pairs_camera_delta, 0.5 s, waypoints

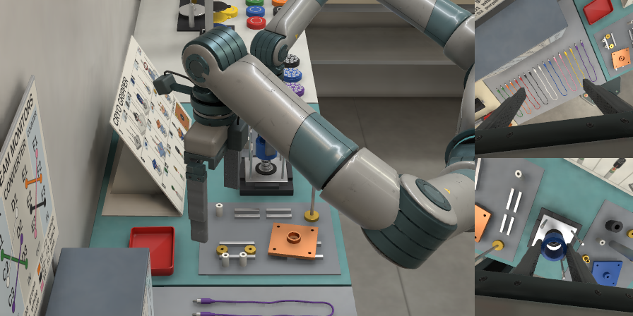R 71 -36 1931, 0 81 58, -27 -56 78, 52. L -33 74 1223, -1 82 58, 34 -54 77, 128. Base. Camera 1979, 1 -82 -58

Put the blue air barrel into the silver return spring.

R: position x=+1 y=+24 z=+18 rotation rx=+0.0 ry=-0.1 rz=+0.2 grip=-10 | L: position x=+1 y=-1 z=+0 rotation rx=+0.0 ry=+0.0 rz=+0.1 | base forward=+0 left=+0 turn_left=+0.0
